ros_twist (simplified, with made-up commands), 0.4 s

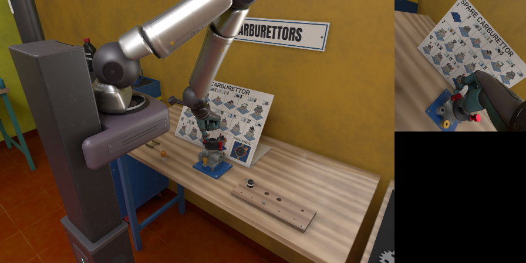R 390 -15 131, 0 0 -100, 97 25 0, 0, tips 6 38 124, 25 54 125, 7 45 69, -10 42 62, -22 40 56. Base. Camera -316 -592 657, 66 58 -48, 65 -76 -2

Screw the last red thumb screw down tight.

twist: {linear: {x: 0.000, y: 0.000, z: 0.000}, angular: {x: 0.00, y: 0.00, z: 0.00}}
gripper: {position: 0.000}
thumb: {thumb_x: 0.007, thumb_y: -0.006, thumb_z: 0.000}
index: {index_x: 0.000, index_y: 0.006, index_z: 0.002}
middle: {middle_x: 0.000, middle_y: 0.000, middle_z: 0.000}
ring: {ring_x: 0.000, ring_y: 0.000, ring_z: 0.000}
little: {little_x: 0.000, little_y: 0.000, little_z: 0.000}
cmd_vel: {linear: {x: 0.000, y: 0.000}, angular: {z: 0.000}}
